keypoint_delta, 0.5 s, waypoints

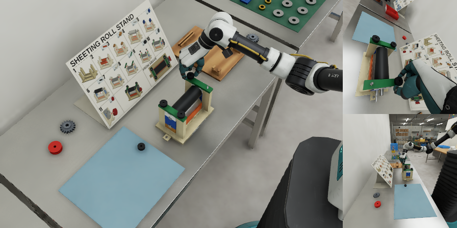R 67 1084 928, 1 100 1, -94 1 -35, 12, tips 15 28 124, 15 68 126, 7 43 74, -10 40 66, -21 39 59. Base. Camera 1233, 0 82 57, 100 0 0

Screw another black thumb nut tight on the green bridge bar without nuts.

R499500502489499491511499502t503522493i504477492m500500495r500500495l501500496 B500500500
